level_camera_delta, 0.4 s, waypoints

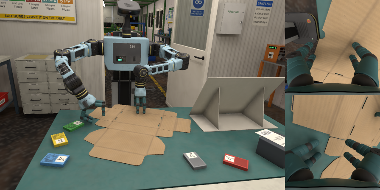R -209 462 924, 49 87 8, 86 -50 13, 57, tips 19 -37 119, 19 36 119, -19 36 119, -19 -37 119. L 1 472 1091, 0 100 -1, 16 -1 -99, 95, tips 19 56 131, 19 -55 131, -19 -55 131, -19 55 131. Base. Camera 1347, 1 34 94, 100 -4 0

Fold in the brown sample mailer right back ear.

R500501498t500500500i500500501m500500501r500500500 L500497500502501500484t499495501i500500500m500500501r500496501 B500500500
